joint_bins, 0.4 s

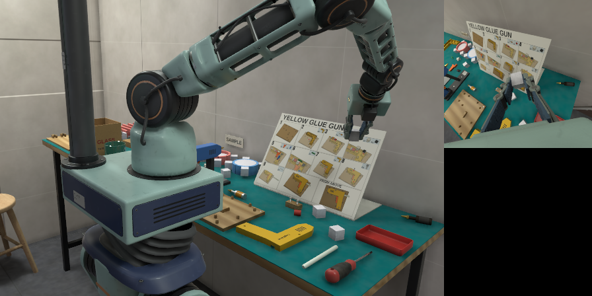R joints 70 57 68 100 -23 30 131, 636 -92 281, 53 45 -72, 64 -76 0, 27. Torso joints 443. Base. Camera -406 -627 520, 67 70 -26, 73 -68 2

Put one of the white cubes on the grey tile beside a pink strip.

136 89 147 169 143 108 153 47 127 128 128 128
